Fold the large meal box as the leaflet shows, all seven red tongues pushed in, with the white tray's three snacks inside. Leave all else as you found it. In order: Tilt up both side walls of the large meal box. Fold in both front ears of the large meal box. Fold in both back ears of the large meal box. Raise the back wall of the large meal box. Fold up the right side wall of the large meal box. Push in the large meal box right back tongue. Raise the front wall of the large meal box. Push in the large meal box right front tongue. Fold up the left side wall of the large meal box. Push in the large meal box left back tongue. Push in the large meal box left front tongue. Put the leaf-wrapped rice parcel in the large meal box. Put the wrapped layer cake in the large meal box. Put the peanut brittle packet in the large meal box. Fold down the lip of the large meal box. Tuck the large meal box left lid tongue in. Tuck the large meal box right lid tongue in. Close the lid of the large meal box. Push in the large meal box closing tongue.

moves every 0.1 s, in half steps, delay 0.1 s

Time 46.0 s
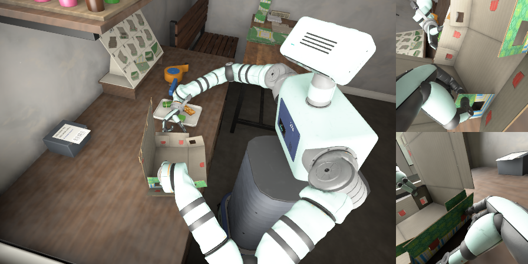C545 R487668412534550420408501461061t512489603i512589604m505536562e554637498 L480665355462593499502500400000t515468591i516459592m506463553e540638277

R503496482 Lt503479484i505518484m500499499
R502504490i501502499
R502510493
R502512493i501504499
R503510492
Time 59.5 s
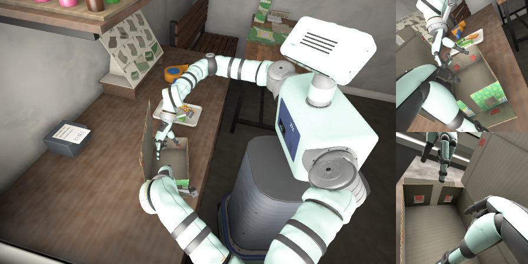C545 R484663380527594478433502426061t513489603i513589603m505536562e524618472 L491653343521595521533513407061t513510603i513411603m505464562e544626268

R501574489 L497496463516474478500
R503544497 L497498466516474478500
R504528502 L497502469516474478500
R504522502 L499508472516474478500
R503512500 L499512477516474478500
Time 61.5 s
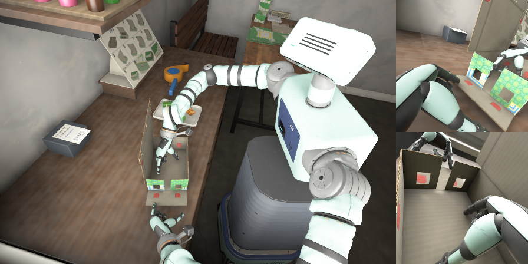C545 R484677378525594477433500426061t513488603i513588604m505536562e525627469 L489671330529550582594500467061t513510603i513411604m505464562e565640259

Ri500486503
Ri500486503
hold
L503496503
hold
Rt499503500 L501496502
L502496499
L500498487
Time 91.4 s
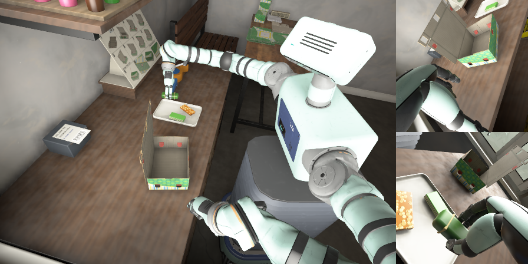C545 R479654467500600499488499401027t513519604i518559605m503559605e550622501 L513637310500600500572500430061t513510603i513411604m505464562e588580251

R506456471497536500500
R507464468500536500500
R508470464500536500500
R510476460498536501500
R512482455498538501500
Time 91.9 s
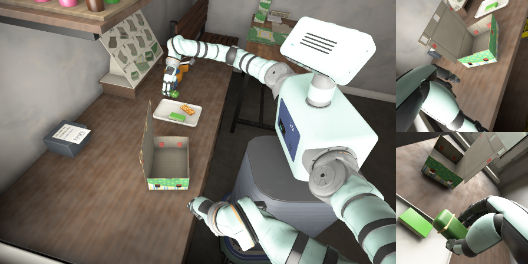C545 R480645458500600499454499411027t513519604i518559605m503559605e555617505 L513637310500600500572500430061t513510603i513411604m505464562e588580251

R514490451500536500500
R514496449499536498500e500500500
R514496446497536500500
R514496446498536501500
R514496446500536500500
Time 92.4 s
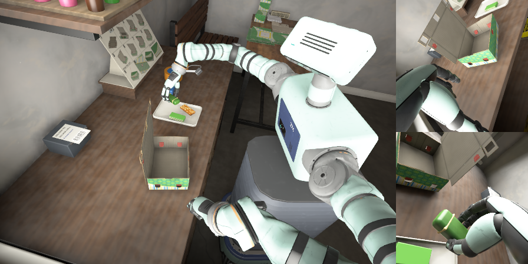C545 R483644443500600499426499433027t513519604i518559605m503559605e555615505 L513637310500600500572500430061t513510603i513411604m505464562e588580251

R514496446500536500500
R514498446500536500500
R514498446500538500500
R514496446498538501500
R512496447498536501500
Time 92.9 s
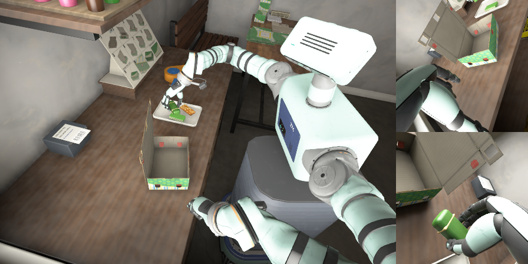C545 R486645428500600500407500462027t513519604i518559605m503559605e546614500 L513637310500600500572500430061t513510603i513411604m505464562e588580251

R512498447500536500500
R511498446500536500500
R509498442500534500500
R508500435499530498500
R506504418
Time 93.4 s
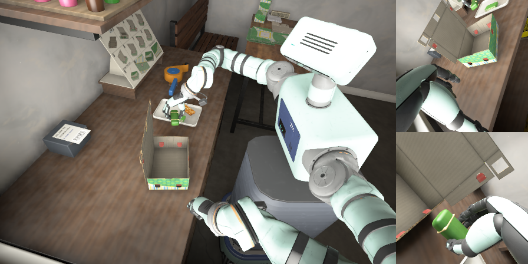C545 R488645412500600500400500494027t513519604i518559605m503559605e531612485 L513637310500600500572500430061t513510603i513411604m505464562e588580251

R503506402500504500500
R501508397e449514401
R498510396498500501500
R498512396
R498510396
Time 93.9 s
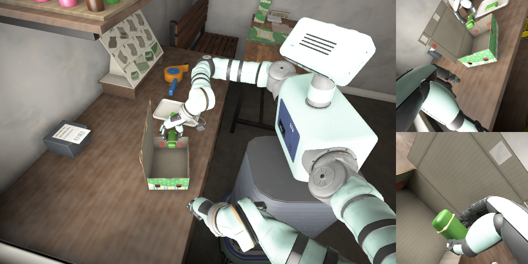C545 R487649383500600501400500496027t513519604i518559605m503559605e518614459 L513637309500600500572500430061t513510603i513411604m505464562e588580251

R496510398
R498510412
R501504452
hold
hold
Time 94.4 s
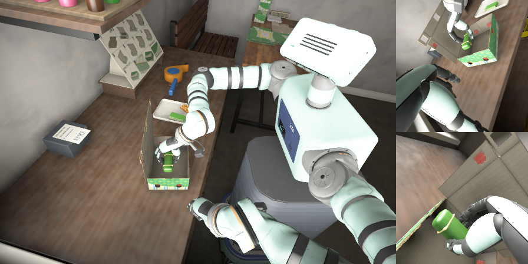C545 R486651365500600501400500496027t513519604i518559605m503559605e516614441 L513637309500600500572500430061t513510603i513411604m505464562e588580251

hold
hold
hold
hold
hold
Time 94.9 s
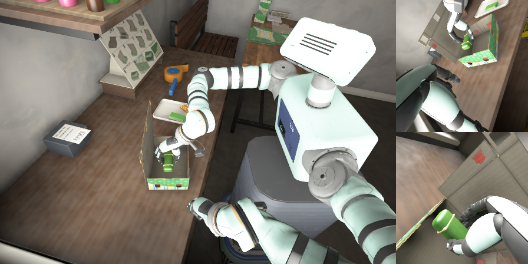C545 R486651365500600500400500496027t513519604i518559605m503559605e516615441 L513637309500600500572500430061t513510603i513411604m505464562e588580251

hold
hold
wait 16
R501536502
R501576502
R501584502
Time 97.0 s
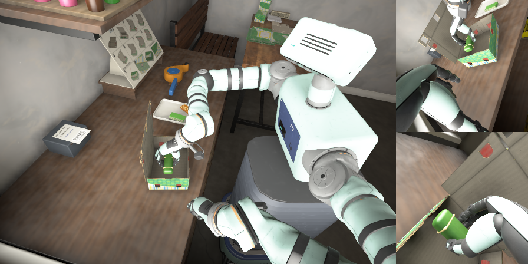C545 R486660365500600500400500496027t513519604i518559605m503559605e517620441 L513637309500600500572500430061t513510603i513411604m505464562e588580251

R503574503
R504550502
R504526502
R503516503
R501516502
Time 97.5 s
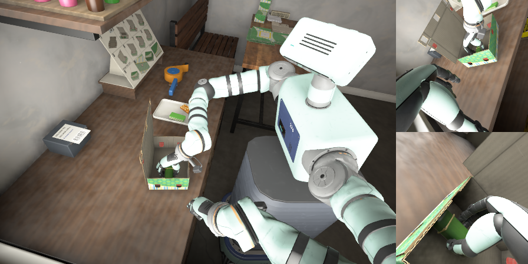C545 R486673365500600500400500496027t513519604i518559605m503559605e519628441 L513637309500600500572500430061t513510603i513411604m505464562e588580251

R501508502
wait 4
R503496503
hold
R503496503
hold
hold
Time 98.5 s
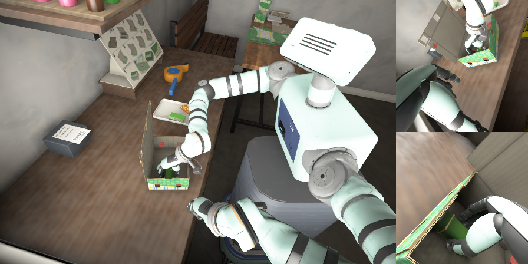C545 R486675366500600500400500496027t513519604i518559605m503559605e519629442 L513637309500600500572500430061t513510603i513411604m505464562e588580251

Rt501514497i499491498m500495498
Rt501506499i500496499m500498499
Rt500499500i501500500m500501500
Rt500499500i500501500
Rt500499500i500502500m500502500
Rt500498500i500502500m500502500
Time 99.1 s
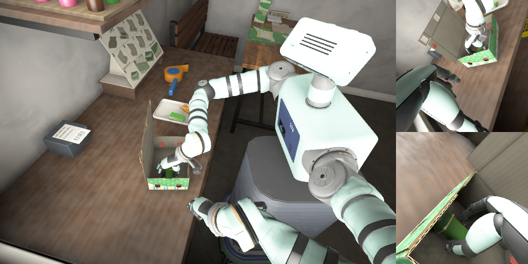C545 R486675366500600500400500496031t513517604i518560606m503561605e519629442 L513637309500600500572500430061t513510603i513411604m505464562e588580251

Rt500496500i500504500m500504500
Rt500491500i500509500m500509500
Rt500487500i500514500m500513500
Rt500484500i500517500m500516500
Rt500482499i500517499m500517499
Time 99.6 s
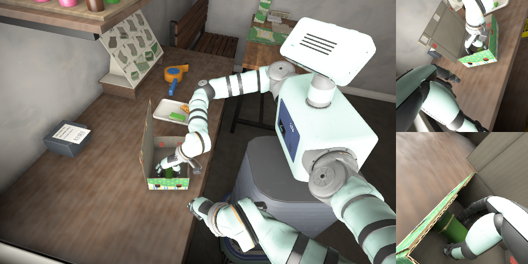C545 R486675366500600500400500496053t512507605i518572606m503572606e519629442 L513637309500600500572500430061t513510603i513411604m505464562e588580251

Rt500482497i500517497m500518498
Ri500511497
hold
hold
Ri500501499
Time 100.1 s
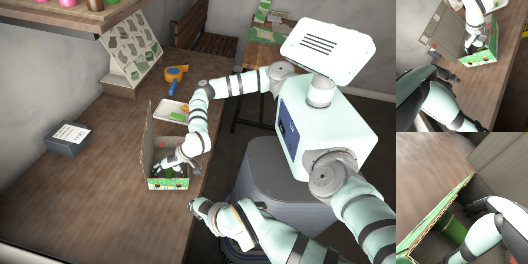C545 R486675366500600500400500496081t513487602i518592603m503593604e519629442 L513637309500600500572500430061t513510603i513411604m505464562e588580251

hold
R501476502
R501448502
R503424503
R504406505
R505412527502502499500
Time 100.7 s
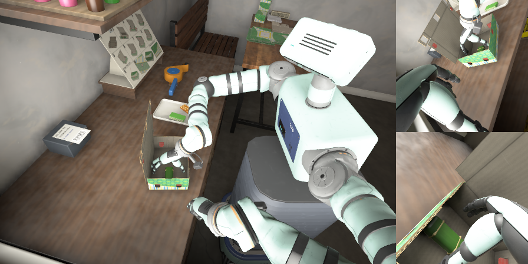C545 R486662366500600500400500496081t512486602i518592602m503593604e517621442 L513637309500600500572500430061t513510603i513411604m505464562e588580251

R505430561503508500500
R506452587503512500500
R507470603504512499500
R508480607504512499500
R508484607504514499500e525484584
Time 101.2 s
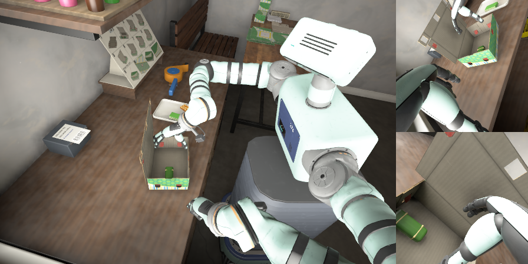C545 R488648386499600502400499504081t512486602i518592602m503593604e519611461 L513637310500600500572500430061t513510603i513411604m505464562e588580251

R508486607504514499500e532488583
R506488608506514498500e538488584
R505492610506514498500
R503498611504514499500
R502504609504514499500
